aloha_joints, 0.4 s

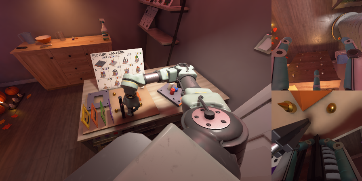R joints 63 57 -76 130 -144 113 28, 364 -253 73, 1 0 -100, -99 -10 -1, 17, tips 0 -16 147, 13 8 146, -15 10 147. L joints 48 96 -37 116 -123 121 -109, 308 503 236, 0 0 -100, 0 -100 0, 142, tips 0 82 147, 71 -41 147, -71 -41 147. Torso joints 376. Base. Head -40 46. Camera 85 -51 612, 53 -45 -72, -65 -76 0
[0.839, 1.676, -0.652, 2.033, -2.146, 2.112, -1.895, 1.00, 0.000, 0.082, 0.147, 0.071, -0.041, 0.147, -0.071, -0.041, 0.147, 1.101, 0.995, -1.321, 2.272, -2.514, 1.973, 0.487, 0.12, 0.000, -0.016, 0.147, 0.013, 0.008, 0.146, -0.015, 0.010, 0.147, 0.376, 0.000, 0.000, 0.000, -0.701, 0.800]

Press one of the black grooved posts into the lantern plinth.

[0.840, 1.679, -0.654, 2.034, -2.142, 2.109, -1.893, 1.00, 0.000, 0.082, 0.147, 0.071, -0.041, 0.147, -0.071, -0.041, 0.147, 1.241, 1.040, -1.248, 2.320, -2.396, 2.112, 0.507, 0.01, 0.000, -0.003, 0.141, 0.000, -0.001, 0.139, -0.002, -0.003, 0.139, 0.376, 0.000, 0.000, 0.000, -0.700, 0.800]
